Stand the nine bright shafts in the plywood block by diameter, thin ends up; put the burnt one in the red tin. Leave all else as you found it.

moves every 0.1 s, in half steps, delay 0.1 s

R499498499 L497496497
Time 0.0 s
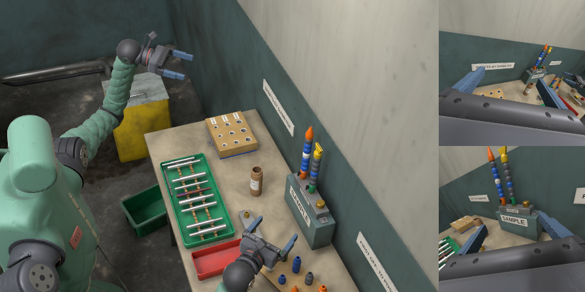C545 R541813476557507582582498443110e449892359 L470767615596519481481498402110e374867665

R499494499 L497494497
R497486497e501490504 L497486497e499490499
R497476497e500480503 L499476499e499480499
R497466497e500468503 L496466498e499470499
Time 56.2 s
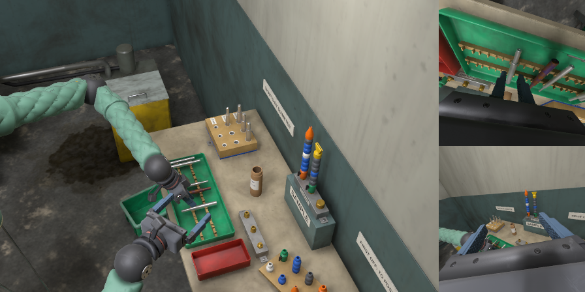C545 R479758454556507582583498444110e387837336 L473849529547588506470509595023e373799627

L514528501501502499500
L517532501
L515530502
L513522502
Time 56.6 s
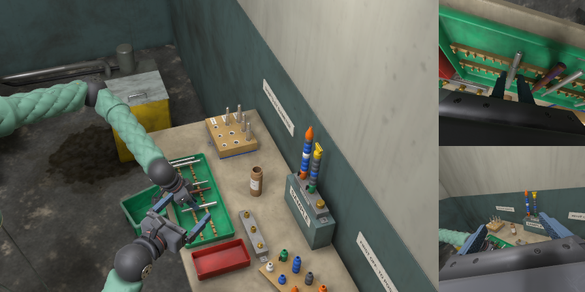C545 R479758454556507582583498444110e387837336 L476856529547588507470509595023e373802625

L510516502
L504510499500500500493
hold
L500500497500500500477
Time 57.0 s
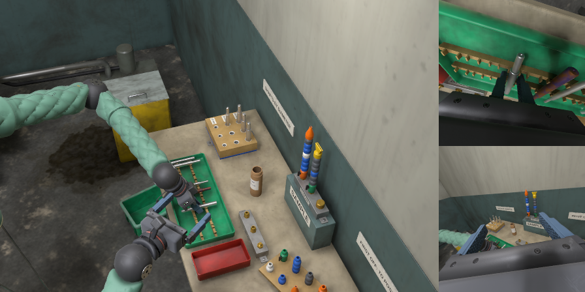C545 R479758454556507582583498444110e387837336 L478859530547588507470509595023e374803624

hold
L499496499
L500484500
L500468503500498500500
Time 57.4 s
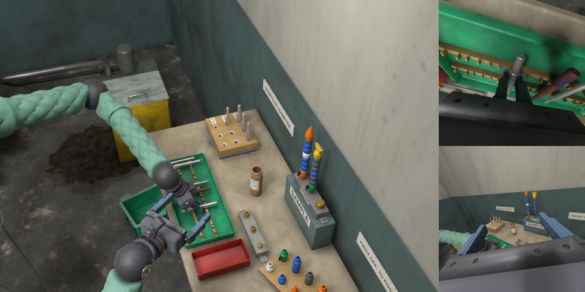C545 R479758454556507582583498444110e387837336 L479859530547588506470509595015e374802624

L504446516493492498500
L508432533483484496500
L513436547469470496500
L520448555458456495500
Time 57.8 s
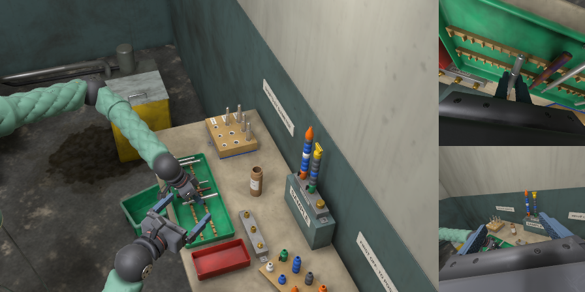C545 R479758454556507582583498444110e387837336 L480848535548588503462518591015e369798629

L523460561452452495500
L523468561452452492500
L523470563452452492500
L524470565451450493500
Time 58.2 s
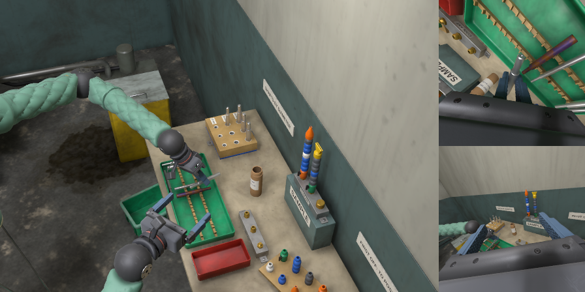C545 R479758454556507582583498444110e387837336 L486841548553584490435548559015e358796636

L525472566451450493500
L524476568452450492500
L522478566452452492500
L525478569452452492500
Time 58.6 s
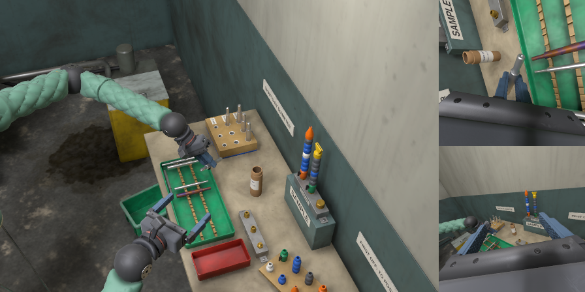C545 R479758454556507582583498444110e387837336 L491836562561577482424564516015e350796640

L525480569452452492500
L525480572452450492500
L524482570452450492500
L524482570452452492500
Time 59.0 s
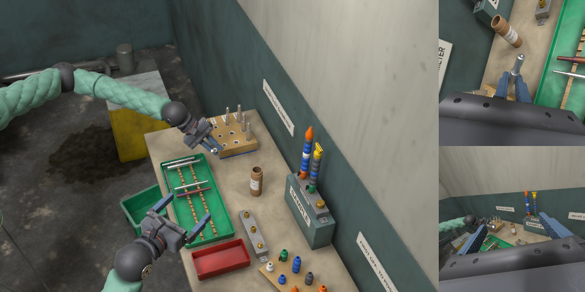C545 R479758454556507582583498444110e387837336 L497832580574565480434562458015e341798643

L522484572452452492500
L523486573451450493500
L523488573452452495500
L525490575454450494500e503550476
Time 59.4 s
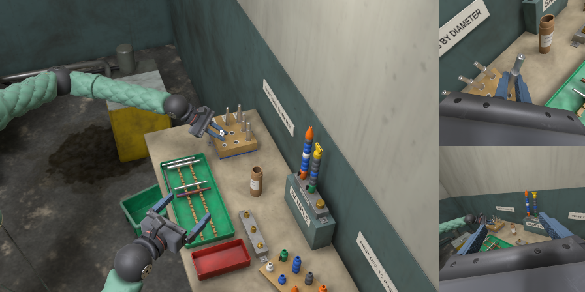C545 R479758454556507582583498444110e387837336 L503830596583554487460541418015e337804641

L523490576452450492500
L521494573454452494500
L518506567463462495500
L517512557475474496500
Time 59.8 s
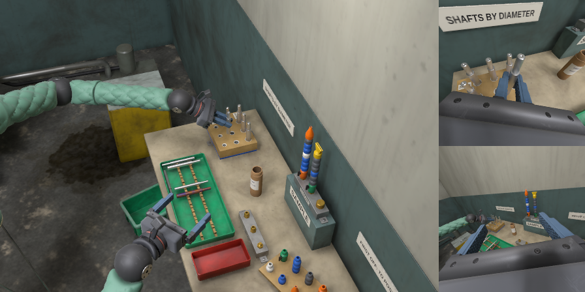C545 R479758454556507582583498444110e387837336 L508829613588548499494508401015e336815636

L511512533489486497500
L502508511
L497502500
L497498497500500500500
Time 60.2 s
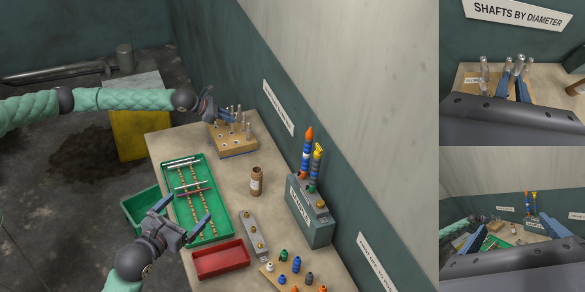C545 R479758454556507582583498444110e387837336 L511833620588547503504500400015e337818634

hold
hold
hold
L496496498
L497498497
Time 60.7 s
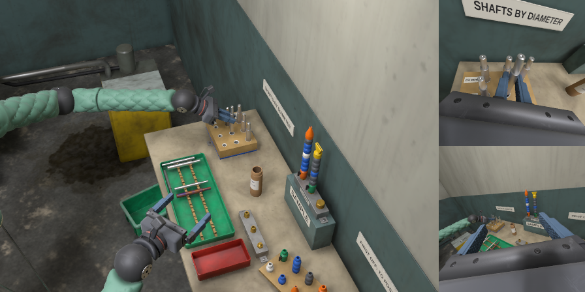C545 R479758454556507582583498444110e387837336 L511833620588547503504500400015e337819633

L497502497
L497504497
L497506497
L499506499
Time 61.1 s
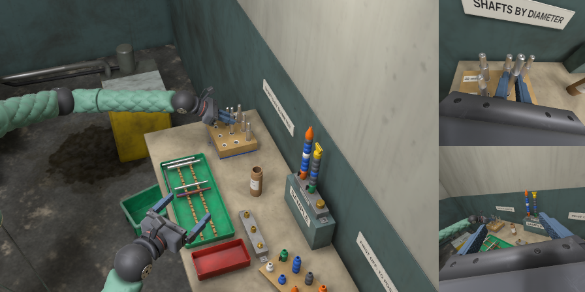C545 R479758454556507582583498444110e387837336 L511835619588547503504500400015e337820633

L497506500
L496506498
L497508497
L497506497
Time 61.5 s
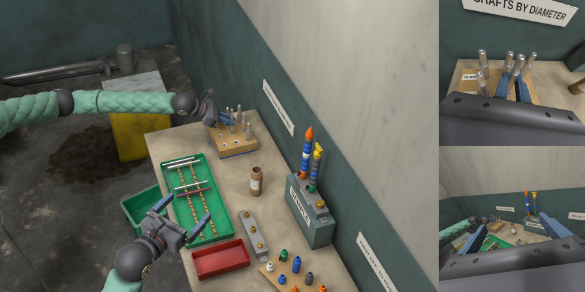C545 R479758454556507582583498444110e387837336 L511837620588547503504500400015e336820633

L497506497
L497506497
L497506497
L497506500
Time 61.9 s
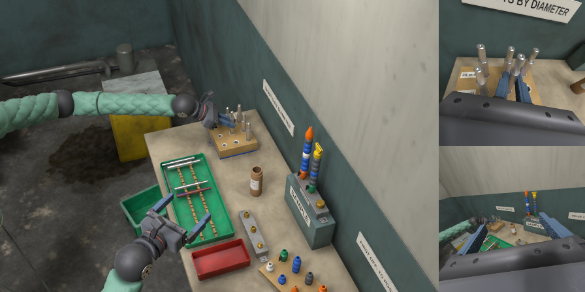C545 R479758454556507582583498444110e387837336 L511839619588547503504500400015e336821632

L497508500
L497508497
L497506497
L497504500
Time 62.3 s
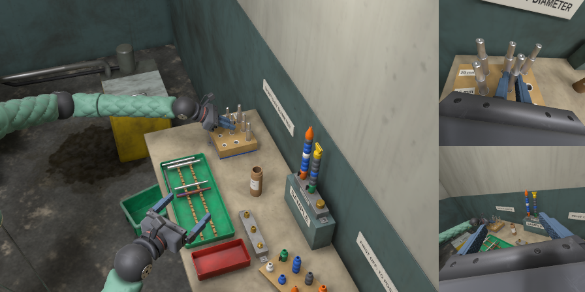C545 R479758454556507582583498444110e387837336 L511842619588547503504500400015e336823631

L497506500
L499506499
L497502497
L497500497500500500513
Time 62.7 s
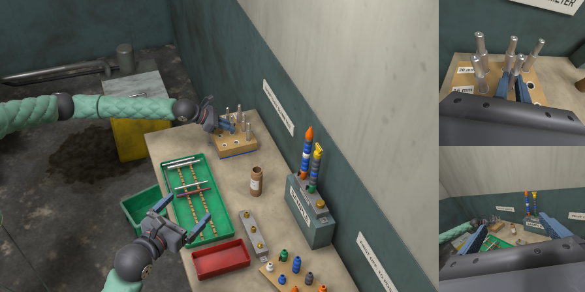C545 R479758454556507582583498444110e387837336 L511845620588547503504500400015e336824631

hold
hold
hold
hold
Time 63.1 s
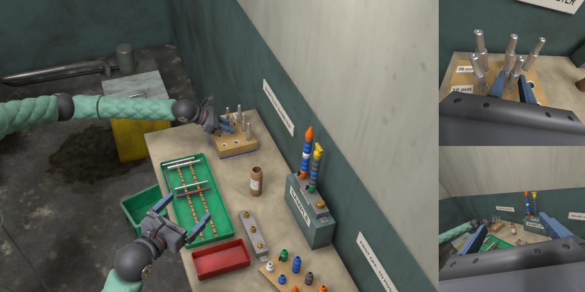C545 R479758454556507582583498444110e387837336 L511845619588547503504500400028e336824630

hold
L487490498e501494504
L470482497
L447472492501496507500
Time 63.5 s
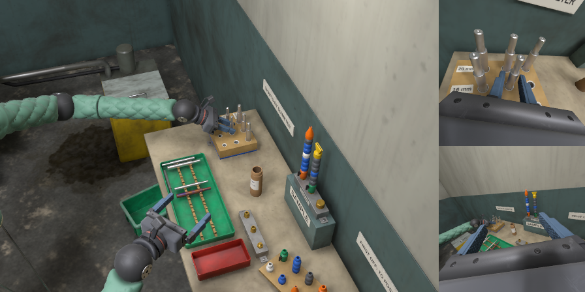C545 R479758454556507582583498444110e387837336 L509844619588547503504500400028e333822632

L429468481503492519495
L424472470507486537500
L427482458509478554500
L433488447510474561500
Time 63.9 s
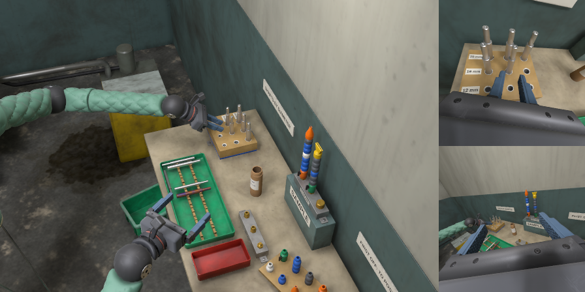C545 R479758454556507582583498444110e387837336 L494839615576563512512505401023e331816637

L439494439511474563500
L445498434511474563500
L448500428511474563500
L450502421513472564500
